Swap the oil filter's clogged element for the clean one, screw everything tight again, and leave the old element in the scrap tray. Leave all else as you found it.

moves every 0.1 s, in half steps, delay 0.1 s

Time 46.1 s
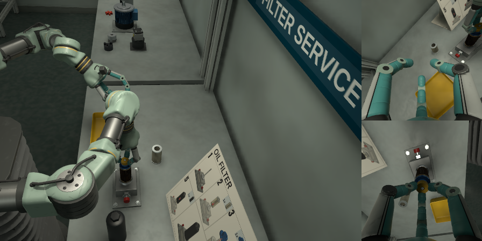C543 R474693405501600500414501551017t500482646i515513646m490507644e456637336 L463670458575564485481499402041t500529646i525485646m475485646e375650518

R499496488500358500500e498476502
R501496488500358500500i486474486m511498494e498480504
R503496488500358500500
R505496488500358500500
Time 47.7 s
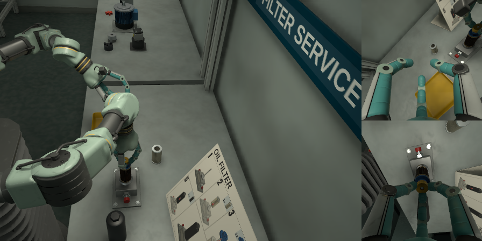C543 R473693402499600499589500455018t500481646i515513646m490508644e455623336 L463670457575564485481500402041t500529646i525485646m475485646e375651518

R497494508502356500500
R495496508502356500500
R493496508502364500500t501517492m508499497
R491494507502400500500
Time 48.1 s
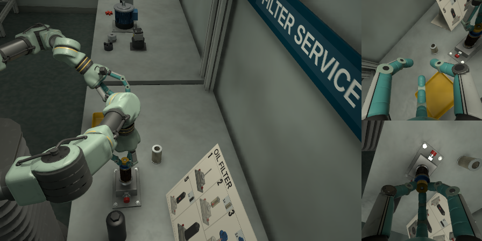C543 R475693403500600499594500533018t500481646i515512646m490508644e454621337 L464670457575565485481500402041t500529646i525485646m475485646e375651518

hold
L496496498
R488496503t501517491m507500497
R488496503500498502500
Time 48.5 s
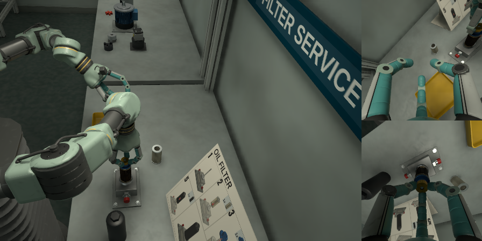C543 R475693403501600500572499569018t500481646i515512646m490507644e454619337 L463670457575564485481500402041t500529646i525485646m475485646e375651518

hold
Rt501517491m506500497
hold
R488496503500502502500t500509496i490489494m503500499
R488496503500504502500t500499500i500499500m501500500
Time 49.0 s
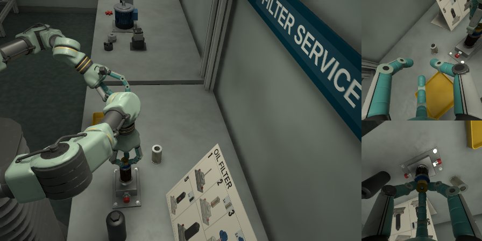C543 R475693403501600500571500570018t500481646i515512646m490508644e454619337 L463670457575564485481500402041t500529646i525485646m475485646e375651518

R488496503500518502500t500498500i501500500m499501500
R490496501500538500500t500497500i503500500m499501500
R492498499500570500500t500497500i505500500m499502499
R496500498500602500500i504501500m500501499
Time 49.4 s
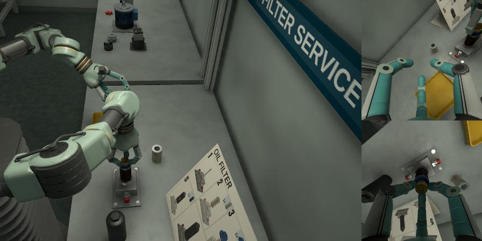C543 R474692404500600500579500562025t500478646i516514646m485510646e454619337 L463670457575564485481500402041t500529646i525485646m475485646e375651518

R498500496500628500500t500499500i502501500
R498498496500642500500m501499499
R496498496500646500500m501498499
R496498496500648500500
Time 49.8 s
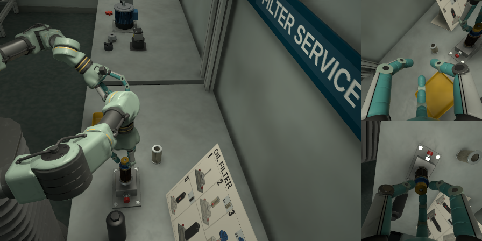C543 R474692404500600500600500497028t500476646i519514646m485512645e454621337 L463670457575564485481500402041t500529646i525485646m475485646e375651518

R496498496500648500500m501497499
R496498496500648500500m502498499
R496498496498648500500
R496498498498648500500
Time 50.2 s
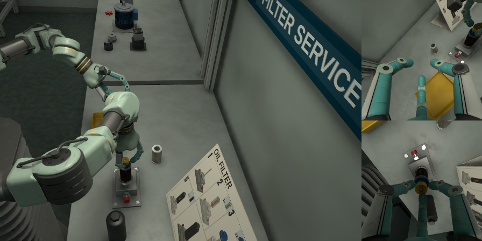C543 R474693403500600500565500424028t500476646i519514646m485511645e454623336 L463670457575564485481500402041t500529646i525485646m475485646e375651518

R498496500498650498500m501498499
R496496500500650498500
R496498498500648498500e504524498
R496498498500648500500m501496499
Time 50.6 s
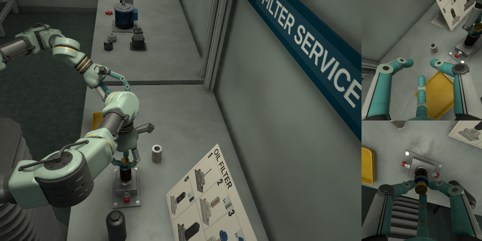C543 R473692404500600500487500401028t500476646i519514646m485512645e455624336 L463670457575564485481500402041t500529646i525485646m475485646e375651518

R498498498498648500500
R498498500498648500500
R500498500498648498500
R500498500500648498500e504534502
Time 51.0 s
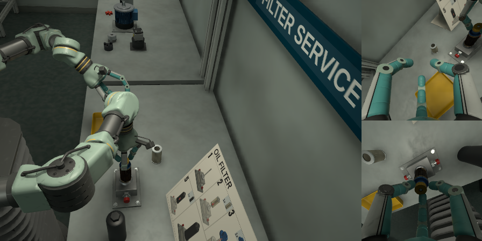C543 R473692404499600500418499442028t500476646i519514646m486511644e455628335 L463670457575564485481500402041t500529646i525485646m475485646e375651518

R500498498500648498500
R500498498500650500500m501496499
R500498496500650500500
R500498496498650500500
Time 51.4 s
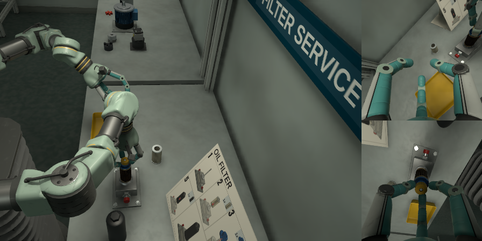C543 R473692404500600500402500522028t500476646i519514646m485510645e456633335 L463670457575564485481500402041t500529646i525485646m475485646e375651518

R498498496498648500500
R498498496498648500500
R498498496500648500500
R498498496500648500500
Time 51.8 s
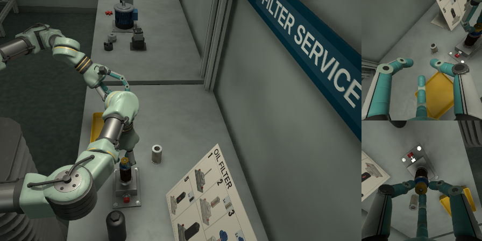C543 R473692404500600500450500587028t500476646i519514646m485511645e456637335 L463670457575564485481500402041t500529646i525485646m475485646e375651518

R498498496498648500500m502496499
R498498496498648500500m503495498
R496498496498640500500e497538510
R496498496498622500500
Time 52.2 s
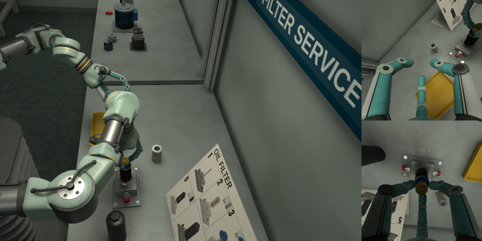C543 R474692404500600500530500595028t500476646i519514646m485511645e456642336 L463670457575564485481500402041t500529646i525485646m475485646e376651518

R494498496498604500500e493556513
R494498498500586500500
R494498498500558500500
hold
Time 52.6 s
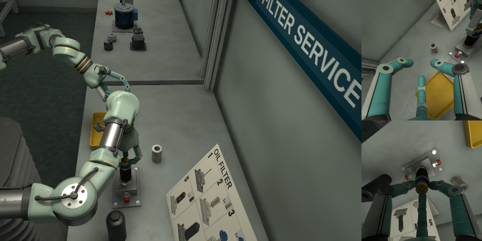C543 R474692404500600500578500563028t500476646i519514646m485511645e456649337 L463670457575564485481500402041t500529646i525485646m475485646e375650518

hold
hold
hold
Rt500501500i501497500m497497501
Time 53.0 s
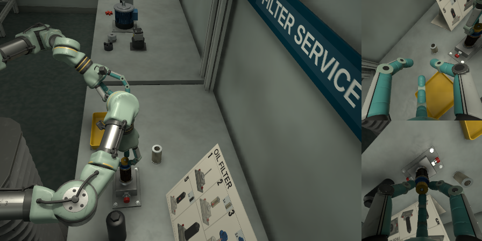C543 R474692404500600500583500556027t500476646i519514646m485510644e455653338 L463670457575564485481500402041t500529646i525485646m475485646e375650518

Rt500504500i498495500m496500502
Rm496501502
Rt500504500i497497500
Rt500504500i496498500
